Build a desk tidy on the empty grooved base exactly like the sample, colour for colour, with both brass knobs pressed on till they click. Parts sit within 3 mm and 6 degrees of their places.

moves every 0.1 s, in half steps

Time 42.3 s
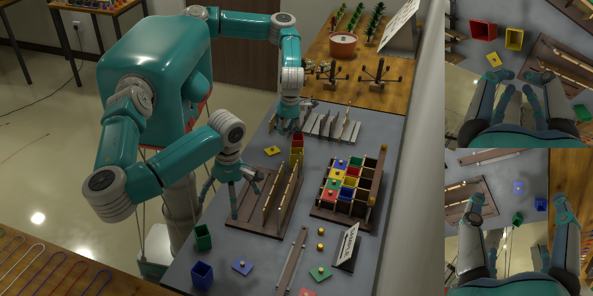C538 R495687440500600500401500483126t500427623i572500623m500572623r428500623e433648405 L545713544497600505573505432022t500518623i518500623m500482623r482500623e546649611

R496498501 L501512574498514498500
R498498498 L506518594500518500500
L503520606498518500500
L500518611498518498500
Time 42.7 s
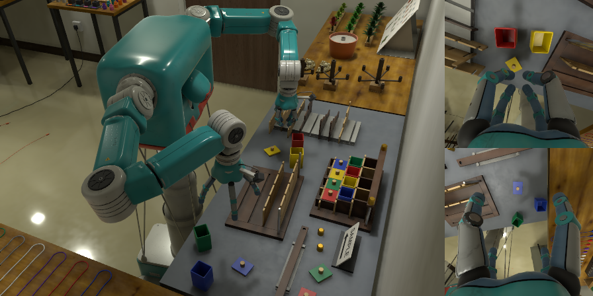C538 R495687439500600501401500484126t500427623i572500623m500572623r428500623e433648405 L547717561498600504565504424022t500518623i518500623m500482623r482500623e546650630

L501518613498518498500
L502520611498518500500
L503522613498518500500
R500498502 L503520613498518500500
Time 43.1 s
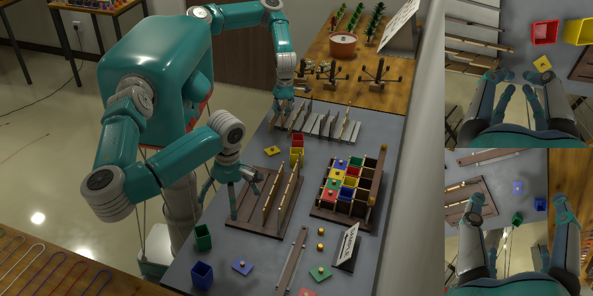C538 R494687439500600501401500484126t500427623i572500623m500572623r428500623e432648405 L548723589499600502552502415022t500518623i518500623m500482623r482500623e539648653

L503520613500516500500
R500498502 L503522611500516500500e444476580
L503524611498518500500e441474572
L503524598498516498500e447478558
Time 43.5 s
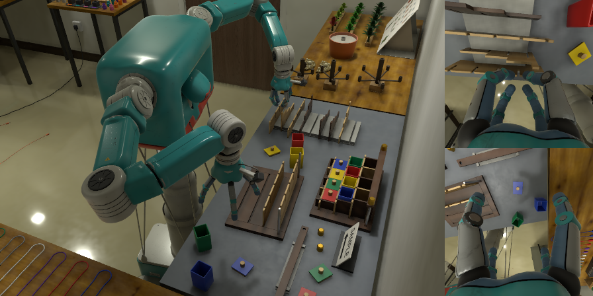C538 R495687440500600500401500484126t500427623i572500623m500572623r428500623e433648405 L548728613500600501541501409022t500518623i518500623m500482623r482500623e526644671

L503524584498514500500
L502518560498510500500
L501512538500506500500
L498504518
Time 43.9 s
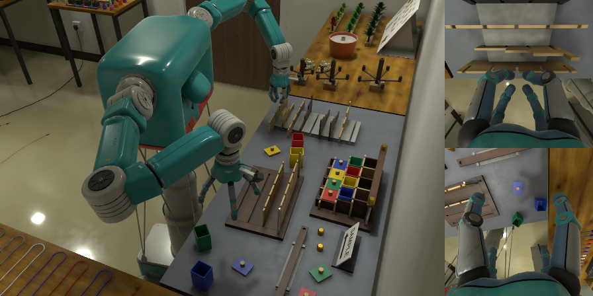C538 R495687440500600500401500484126t500427623i572500623m500572623r428500623e433648405 L549732624500600500535500406022t500518623i518500623m500482623r482500623e519641678

hold
L500498500
hold
hold
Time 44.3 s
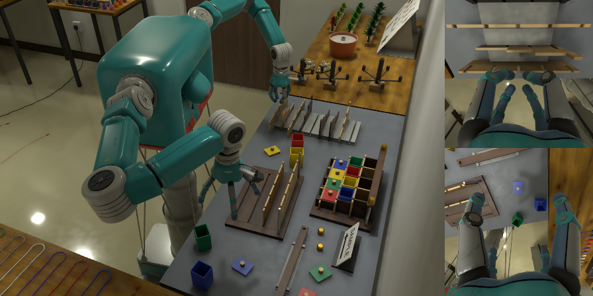C538 R495687440500600500401500484126t500427623i572500623m500572623r428500623e433648405 L549732624500600500535500406022t500518623i518500623m500482623r482500623e519641678

L500506500
L500516500
L500528500
L498536500
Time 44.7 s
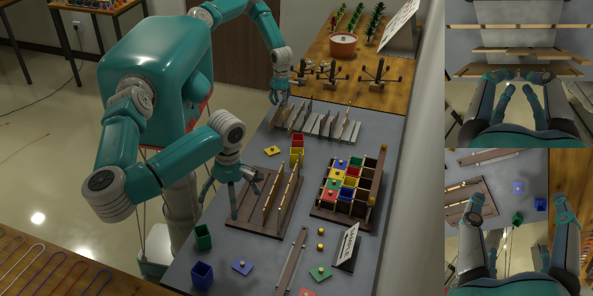C538 R495687440500600500401500484126t500427623i572500623m500572623r428500623e433648405 L549737624500600500535500406022t500518623i518500623m500482623r482500623e520643678

L498534500
L500528500
L500520500
L498510500
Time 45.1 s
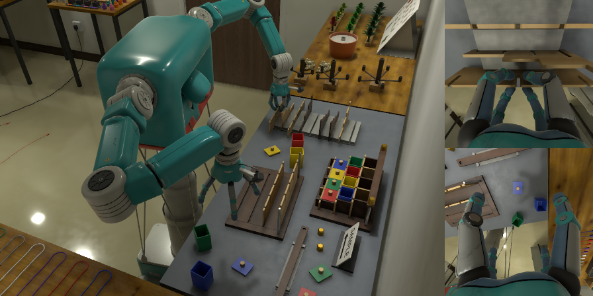C538 R495687440500600500401500484126t500427623i572500623m500572623r428500623e433648405 L549743624500600500535500406022t500518623i518500623m500482623r482500623e521648676

L498504500
hold
hold
Lt500496500i496500500m500504500r504500500
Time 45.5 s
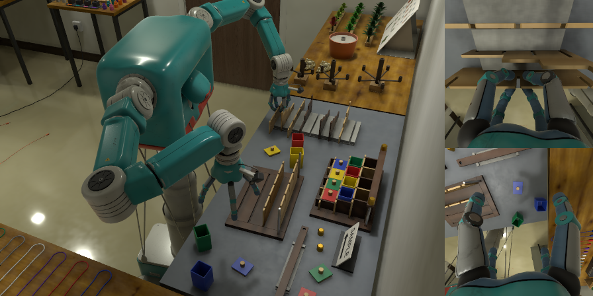C538 R495687440500600500401500484126t500427623i572500623m500572623r428500623e433648405 L549743624500600500535500406022t500518623i518500623m500482623r482500623e521648676

Lt500495500i495500500m500505500
Lt500495500i495500500m500505500r505500500
Lt500495500i495500500m500505500r505500500
Lt500495500i495500500m500505500r505500500
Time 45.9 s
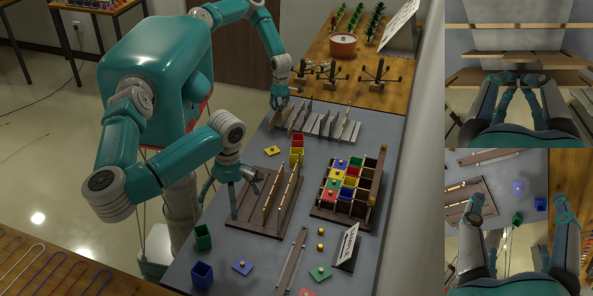C538 R495687440500600500401500484126t500427623i572500623m500572623r428500623e433648405 L549743624500600500535500406011t500512623i513500623m500487624r487500623e521648676

Li495500500m500505500r505500500
Lt500489493i484500490m500517490r516500490
Lt500480484i471500476m500530475r529500476
Lt500478483i469500473m500532472r531500473
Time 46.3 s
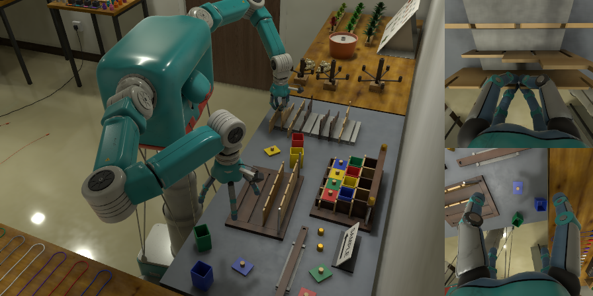C538 R495687440500600500401500484126t500427623i572500623m500572623r428500623e433648405 L549743624500600500535500406004t500509622i509500622m500491622r491500622e521648676

Lt500480485i472500477m500529476r528500477
Lt500476481i466500468m500534467r533500469
Lt500475479i465500465m500536464r535500466
Lm500536463r535500465
